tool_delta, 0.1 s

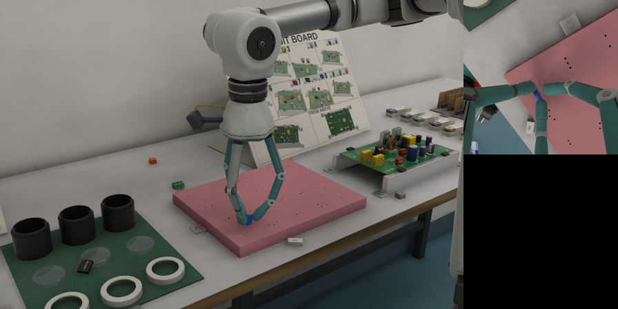R 23 409 718, 0 100 0, 44 0 90, 13, tips 0 -14 200, 8 5 198, -13 8 200. Base. Camera 457, 0 38 92, 100 0 0

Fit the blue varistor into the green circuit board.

R486552492499500500487t500504499i499500499m504496498 B500500500
